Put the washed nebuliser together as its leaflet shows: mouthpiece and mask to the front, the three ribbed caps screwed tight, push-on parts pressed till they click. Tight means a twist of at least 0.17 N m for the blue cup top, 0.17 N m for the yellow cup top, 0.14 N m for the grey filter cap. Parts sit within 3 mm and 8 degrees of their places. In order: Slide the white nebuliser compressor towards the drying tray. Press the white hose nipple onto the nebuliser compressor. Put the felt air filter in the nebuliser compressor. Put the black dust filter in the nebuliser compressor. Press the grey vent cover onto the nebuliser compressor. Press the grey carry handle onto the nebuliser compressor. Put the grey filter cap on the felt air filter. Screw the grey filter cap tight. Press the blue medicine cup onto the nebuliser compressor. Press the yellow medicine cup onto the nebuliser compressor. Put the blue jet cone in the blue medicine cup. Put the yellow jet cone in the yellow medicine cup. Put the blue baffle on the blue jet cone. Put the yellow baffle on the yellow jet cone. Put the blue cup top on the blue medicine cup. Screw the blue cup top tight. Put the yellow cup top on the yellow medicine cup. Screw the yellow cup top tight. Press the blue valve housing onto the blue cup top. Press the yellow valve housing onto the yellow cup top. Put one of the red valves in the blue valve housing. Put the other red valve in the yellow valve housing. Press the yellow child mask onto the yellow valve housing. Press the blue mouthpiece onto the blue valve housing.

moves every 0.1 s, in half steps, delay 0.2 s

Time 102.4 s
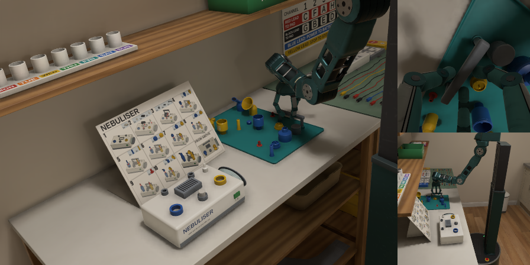C528 R565694633499600500426500433031t500477652i521512652m479512652e577638559

Rt500505500i496498500m504498500
Rt500500499i495497500m501500500
hold
Rt500499499i494497499
Rt500506499i496498498m505497498
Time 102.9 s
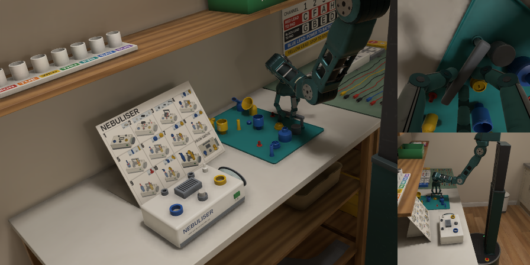C528 R566694633499600500426500433024t500480653i518510653m482511653e577638559

Rt500510497i494496496m509495496
Rt500512495i489494493m512493494
Rt500511495m510494495
Rm508495496
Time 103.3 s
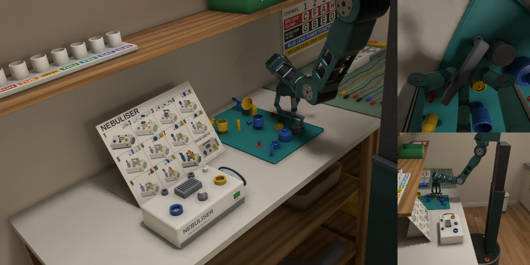C528 R566694633499600500426500433020t500480653i515509652m485509652e577638559

R500496500
R500482500i491495496
R497466499
R487450489502496499500
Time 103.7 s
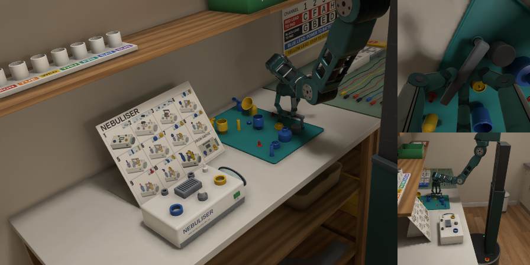C528 R566694633499600500426500433018t500480653i514508652m486508651e577638559

R474440476501490497500
R452444456499480498500
R433454440499474498500
R422466426499470498500
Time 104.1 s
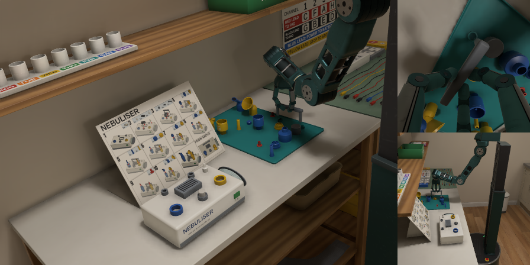C528 R562683630500600501429501429018t500480653i514508652m486508651e575639557

R421472424499468498500
R420478422498468501500i492494495
R418480423498468501500i492494495
R418482423498468501500i492494495
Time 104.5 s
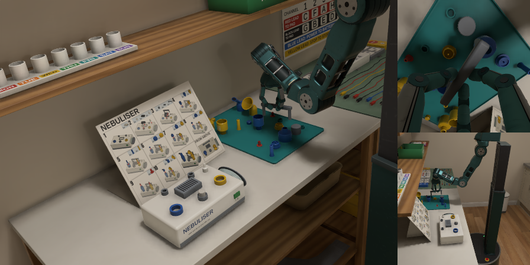C528 R548676616501600501444502417018t500480653i514508652m486508651e572641550

R420484422498468501500i492494496m507496497
R422486421497468499500i492493496
R421486420497468499500i493493496
R422486421498468501500i492493495
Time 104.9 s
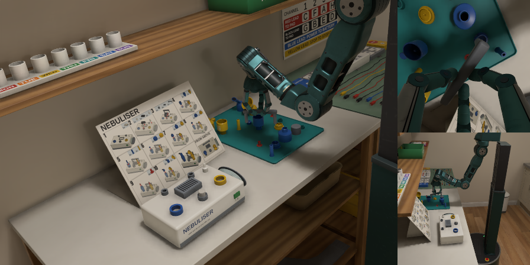C528 R530672600501600501465501406018t500480653i514508652m486508651e568643542

R423486420497466502500i492493495
R424488417496466500500i493493495
R424490417497468499500i493493496
R422490418498468501500t500512495i493493496
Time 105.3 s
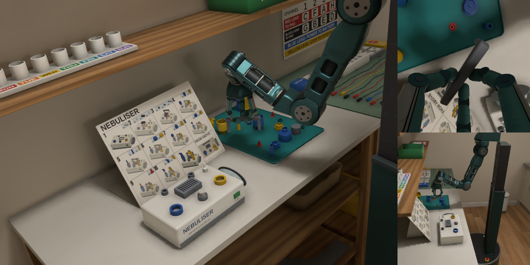C528 R514669583501600500489500401018t500480653i514508652m486508651e562642536

R422490418498466501500i493493496
R424492417497466499500i493493496
R425492415497468499500i493493496
R425490415498468501500i493493496
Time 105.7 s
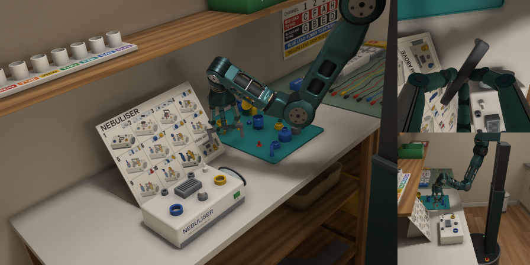C528 R497667565502600500513499401018t500480653i514508652m486508651e555640531

R427490415498468501500i493493496
R428492413498466501500i493492496
R429492414499466503500i493492496
R429494414499466503500i493492496m506496497
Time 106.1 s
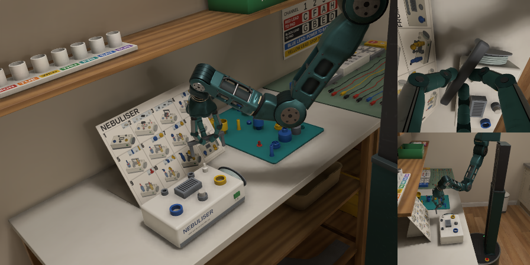C528 R480665545503600499539498408018t500480653i514508652m486508651e543634523

R433496417499466503500i493492496m506496497
R441504426500470504500i493492496m506496497
R452514440500476504500i493492496m506496497
R469522460499484503500i493492496m506496497
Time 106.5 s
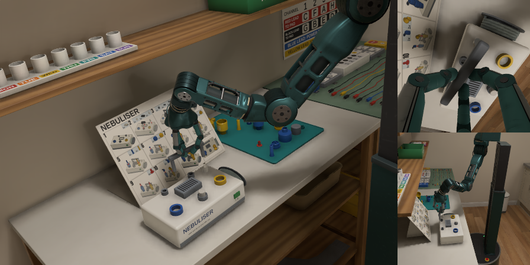C528 R465664527502600500561499421018t500480653i514508652m486508651e536628516

R485526479499492503500i493492496m506496497
R494518494499496503500i493492496m506496497
Ri493492496
Ri494492496m506496497
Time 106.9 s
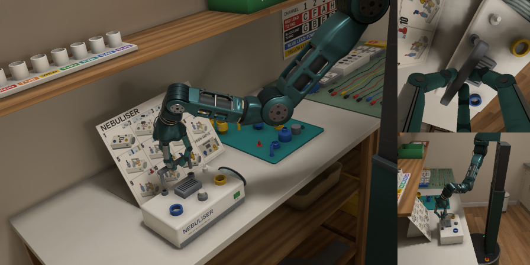C528 R459669519500600500569500427018t500480653i514508652m486508651e535627513

Ri494492495m506496497
Ri494492495m506496497
Ri494492495m505496497
Ri494492496
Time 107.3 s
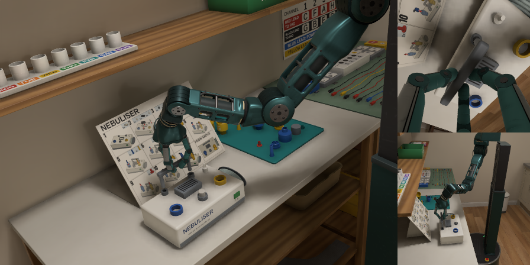C528 R459669520500600500569500428018t500480653i514508652m486508651e535627513

R501500502i494492496
Ri494492496
Ri494492496
Ri494492496
Ri494492496
R502502499502500503500i494492496
R504504500503502510500i494492496
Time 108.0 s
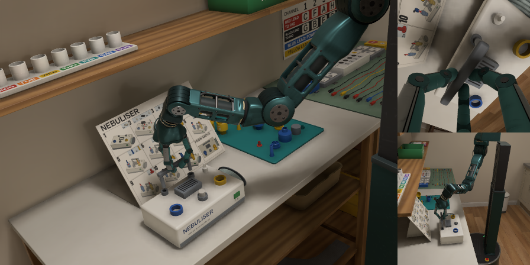C528 R459669520500600500569500428018t500481653i514508652m486508651e535627513

R506508499502502511500i494492496
R504514500i494492496
R502518499i494492496
R500518500i494492496
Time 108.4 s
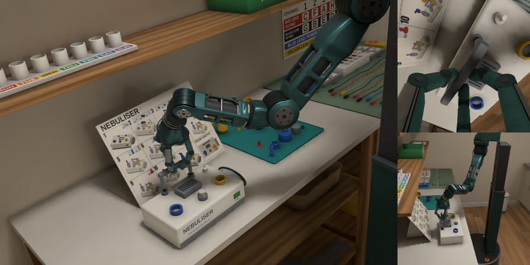C528 R459671520494600501568505427018t500481653i514508652m486508651e539630513

R500514500i494492496
R500514500t500510496i491495495m508495496
R500512500
hold
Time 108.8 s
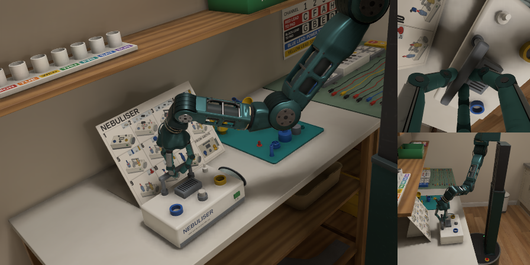C528 R459674520494600501568505427018t500480653i514508652m486508651e539631513

hold
hold
Rt500506498i496497498m504498498
Rt500501500i500500501m500500501
Rt500499500i501501500m499501500
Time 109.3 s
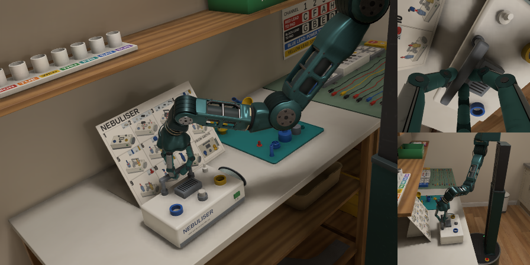C528 R459675520494600501568505427018t500480653i514508651m486508651e539631513

Rt500499500i501501500m499501500
Rt500498499i502501499m498501499
Rt500498500i503502500m497502500
Rt500495499i507504500m494504500
Rt500497500i506503501m495503501
Rm496502501
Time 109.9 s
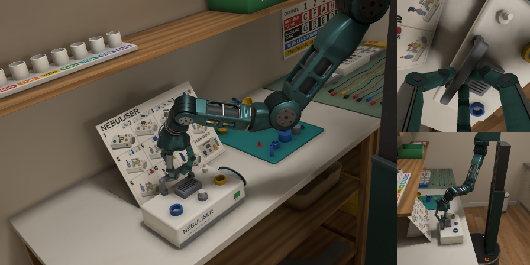C528 R459675520494600501568505427025t500476653i517510651m483510651e539631513

hold
R500494500501500497500
R500484500500500496500
R500478500499500494500
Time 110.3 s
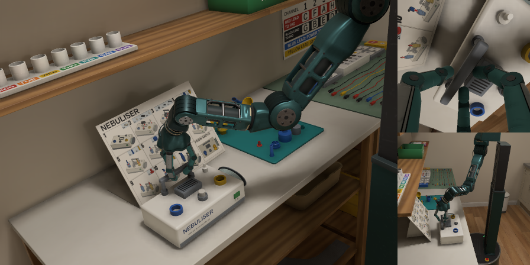C528 R459675520494600501568505427034t500474653i522512652m479512652e539631513

R498476501498500492500
R498480501t500506499i496498500m504498500
hold
R499500503499500498500t500506500i496498500m504498500
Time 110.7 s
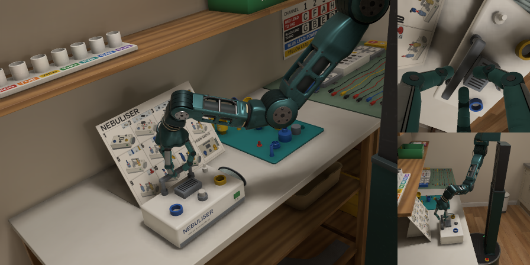C528 R459671520499600500569501427034t500474653i522513652m479512652e536628513

R498502504t500504500i496498500m504498500
R497502502t500504500i496498500m504498500
R498504501t500505500i496498500m504498500
R500506500t500505500i496498500m504498500
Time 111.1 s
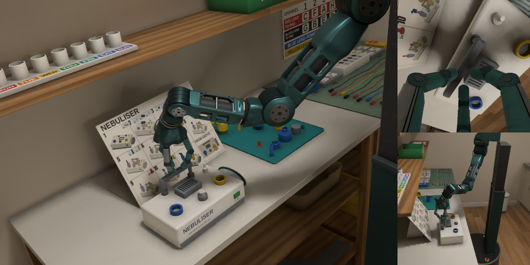C528 R459670520500600500569500427022t500481652i517510652m483510652e535627514

R500510500t500505500i496498500m504498500
R500516500t500505500i496498500m504498500
R501524502i496498500m504498500
R501530502t500501500i499499501m501499501
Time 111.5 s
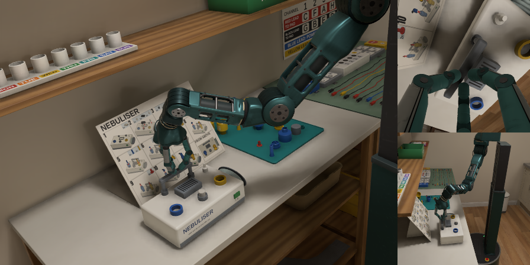C528 R459671520500600500569500427011t500487652i512507652m488507652e535627514

R503534501t500503498i497499499m503498499
R501536502t500506497i494496497m507496497
Rt500509496i491495495m509495495
hold
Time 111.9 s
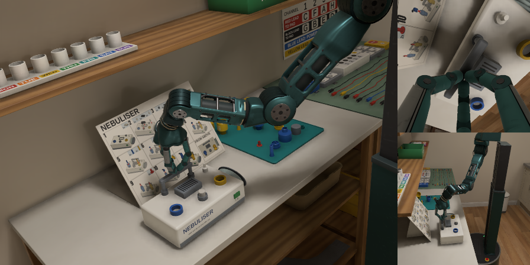C528 R458672520498600500569501427005t500490652i509505651m491505651e535627514

hold
hold
R506514499t500505498i495497498m505497498
R507496500t500500499i499500500m501500500
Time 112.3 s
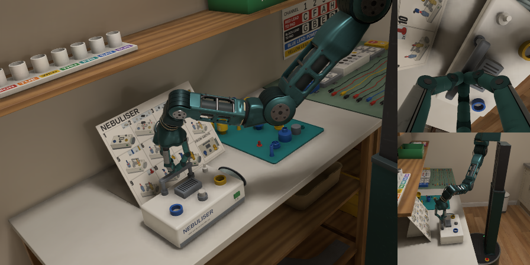C528 R458672520498600500569502427000t500492651i506504649m494504649e535627514

R516474511500504496500t500495501i504502502m496502502
R531454528501510497500t500494501i506503503m494503503
R553460552501520497500
R571484571500528496500t500496501i505503502m495503502
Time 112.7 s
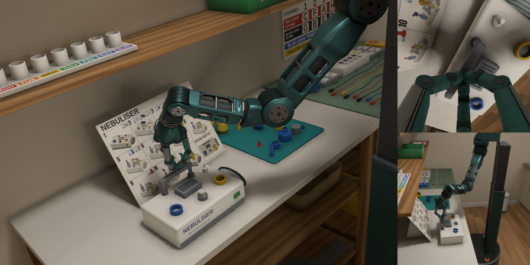C528 R460669522500600500567500426003t500489651i508505650m492505651e535628514

R578506582500532496500t500492500i508504500m492504500
R579514583500532496500t500487500i512507500m488507500
R579516580501530497500t500484500i515508500m485508500
R583516578502530499500
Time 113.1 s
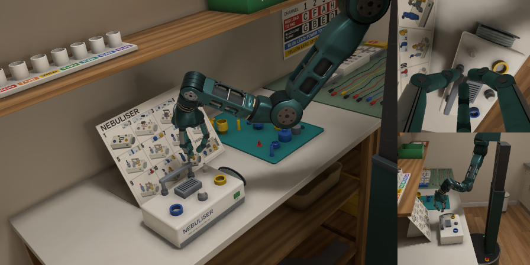C528 R477666539502600499548498412024t500479652i517510652m483510652e544635521

R585516577500528500500
R586516576500528500500
R584516577502528499500
R583516576502528499500
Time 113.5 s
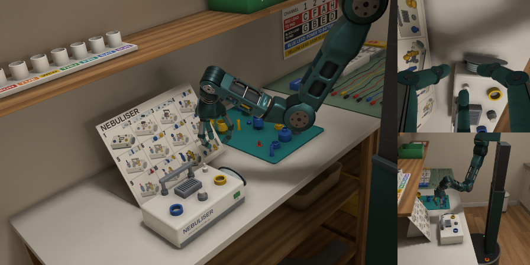C528 R492669553502600499531498405048t500468653i528516653m472516653e553640526

R583516576502528499500
R585518575502530499500
R585518575503528501500
R587518574503528501500
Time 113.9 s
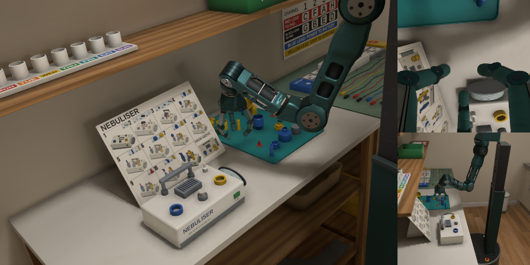C528 R510673569502600499511499401049t500467653i529517653m471517653e565644530

R587520574503528501500
R586522572502528499500
R587522569502528499500
R588522568502530499500
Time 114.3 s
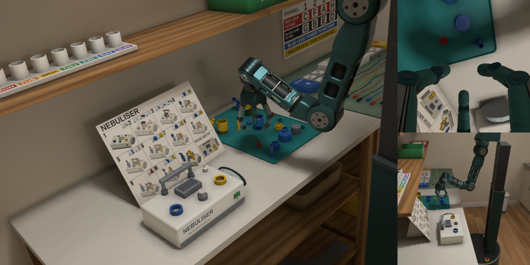C528 R531677587500600500487500401049t500467653i529517653m471517653e576647532

R589522570503530501500
R589524570503528501500
R587526566502528499500
R582526565502528499500
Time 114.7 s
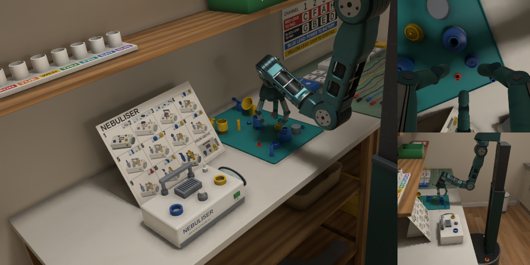C528 R548682600500600500469500405049t500467653i529517653m471517653e580647534

R572530557502526499500
R559532546500520500500
R537534529500512500500
R518532515502506499500
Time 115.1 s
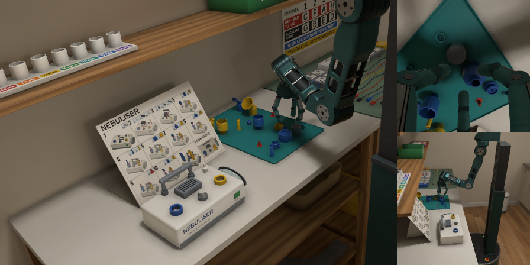C528 R566689614499600500450499414049t500467653i529517653m471517653e583647540

R506520506
hold
hold
hold
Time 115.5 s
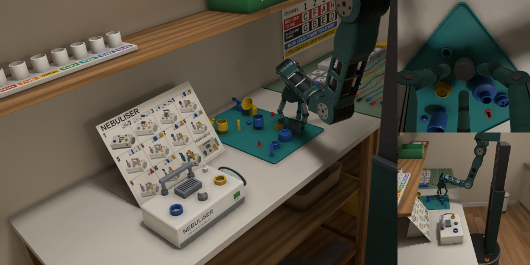C528 R568693616500600500447500415049t500467653i529517653m471517653e584647540

R501510497
R501522497500502500500
R501526497
R499526498t500503500i497498500m503498500
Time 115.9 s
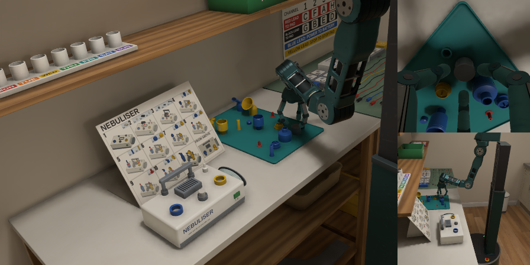C528 R568694615500600500447500415049t500467653i529517653m471517653e584647540

R499522498t500505500i495497500m505497500
R500516500t500505500
R500508500t500505500i495497500m505497500
Rt500505500i495497500m505497500
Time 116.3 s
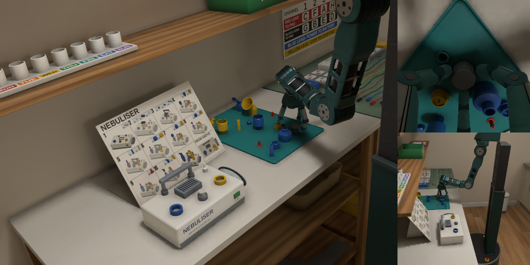C528 R568699615500600500447500415042t500471653i526515653m474515653e584647539

R500500500t500505500i495497500m505497500
Rt500501500i499499500m501499500
Rt500505498i493496497m507496497
Rt500510496i487493494m513493494
R500498500t500513494i483490491m516491491
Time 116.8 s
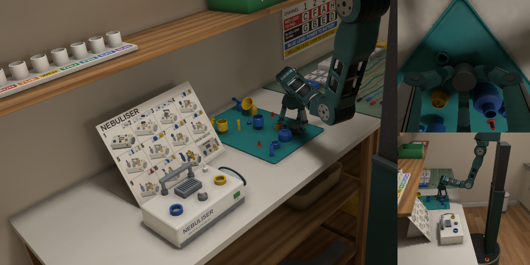C528 R568700615500600500447500415035t500474653i523513653m478513653e584647539

R500482500i484491492m515491492
R498466497500498500500
R491448489499492498500t500508497i489494495m510494496
R480436475499484498500
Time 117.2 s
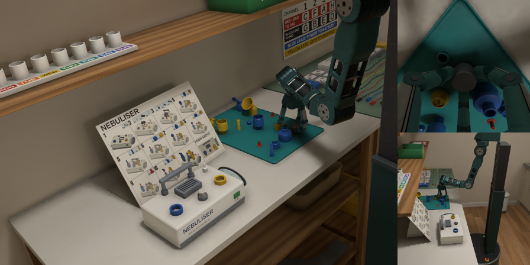C528 R568698615500600500447500415032t500475652i521512652m479512652e584647539

R460432454501472497500
R442436432501462495500t500510496i488493494m512493494
R427446418500454496500t500511496i486492494m513492494
R419458409499452498500t500512495i485491493m515491493
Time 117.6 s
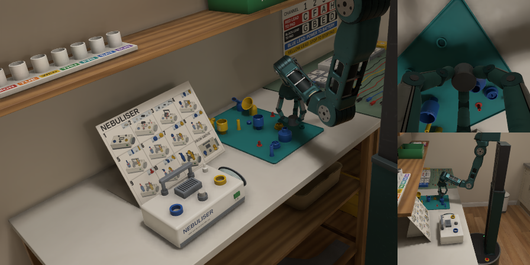C528 R564686610501600501457501410033t500475652i522512652m479512652e584647537

R415468407497450499500i485491493m514492493
R414474405497450502500i485491493
R413478403495452503500i485491493
R414480400495452503500
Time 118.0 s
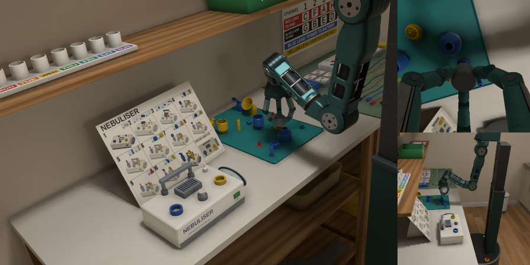C528 R545676589503600502494502400032t500475652i521512652m479512652e583649528

R415484399495452503500
R417488398494450501500
R416488397497450502500
R419488397497450502500
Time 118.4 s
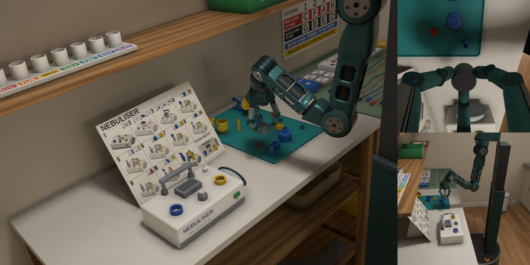C528 R527672568502600500529500404032t500475652i522512652m479512652e581649525

R418490396495450503500
R418490396495452503500
R418490396497452502500
R418490393498452501500
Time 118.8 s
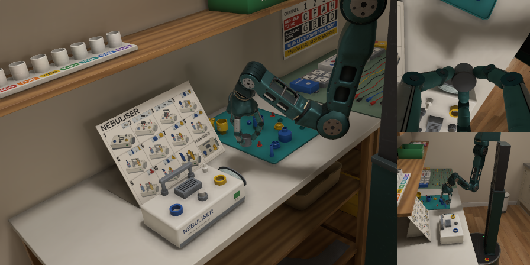C528 R510669547501600499561499421032t500475652i522512652m479512652e574648522

R421492393498452501500
R423492392499452503500
R428494397499452503500
R432498403499456503500
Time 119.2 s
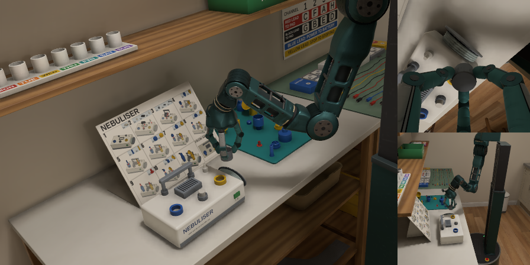C528 R494668524501600499585498447032t500475652i522512652m479512652e563644517

R441508419499462503500i485490492
R452516433499468503500i485490492
R470524458499480503500i485490492
R485526479498490501500i485490493
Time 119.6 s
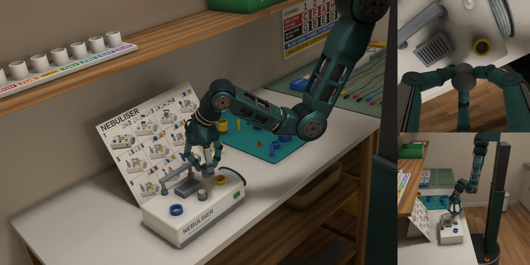C528 R481668505501600500597499475032t500475652i521512652m479512652e554640511

R496520493500496500500t500510496i488491494m512493495
Ri488491494
Ri488491494
R498500501498500501500i488491494
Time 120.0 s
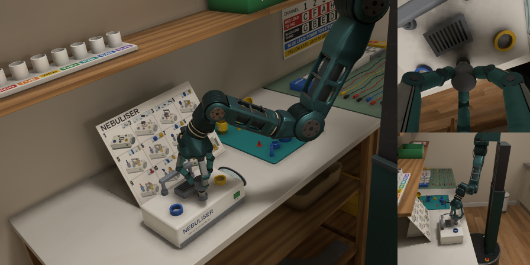C528 R477672501501600500598500483032t500475652i521512652m479512652e554640511

Ri488491494
Ri488491494
Ri488491494
R500510500i488491494
